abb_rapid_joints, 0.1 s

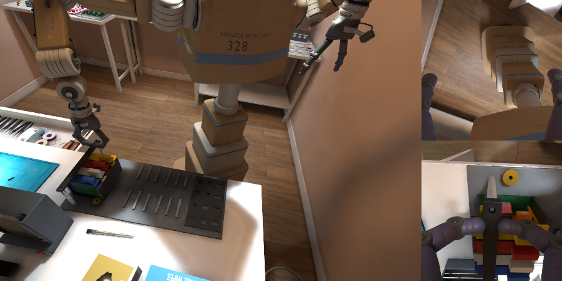R joints 65 113 -112 111 -37 -8 24, 105 -594 110, 10 -5 -99, 51 86 1, 12, tips 0 -15 129, 0 14 130. L joints 143 20 -103 119 -69 45 -78, 281 144 438, 0 0 -100, 0 -100 0, 126, tips 0 75 146, 0 -74 147. Torso joints 570. Base. Camera 682 -431 689, -61 33 -72, 38 92 11
T_ROB_R: MoveAbsJ [65.2,112.7,-112.3,111.1,-37.5,-7.9,23.7], vmax, fine, tool0;
T_ROB_R: g_MoveTo 12.2;
T_ROB_R: Set_thumb [0.0,-15.0,129.3];
T_ROB_R: Set_index [0.0,13.8,130.2];
T_ROB_L: MoveAbsJ [142.9,19.6,-103.3,118.9,-68.6,45.4,-77.8], vmax, fine, tool0;
T_ROB_L: g_MoveTo 126.1;
T_ROB_L: Set_thumb [0.0,74.6,146.0];
T_ROB_L: Set_index [0.0,-74.0,146.6];
Set_torso [569.8];
Set_base [0.0,0.0,0.0];

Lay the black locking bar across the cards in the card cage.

T_ROB_R: MoveAbsJ [65.2,111.3,-114.4,109.9,-35.4,-8.1,23.6], vmax, fine, tool0;
T_ROB_R: g_MoveTo 0.0;
T_ROB_R: Set_thumb [0.0,4.3,115.6];
T_ROB_R: Set_index [0.0,-16.4,107.1];
Set_base [0.1,0.1,0.0];
